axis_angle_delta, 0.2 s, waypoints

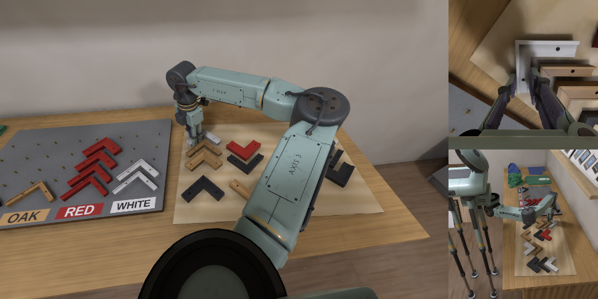R 722 39 29, 0 0 -100, -77 -64 0, 23. Base. Head -8 50. Camera 232 -11 526, 64 -9 -77, -14 -99 0

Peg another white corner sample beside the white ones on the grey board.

position: 0.0 0.0 5.0; rotation: 0.09 -0.04 1.00 0.5; gripper: 1.4
base: 0.0 0.0 0.0
head: 0.1 0.0
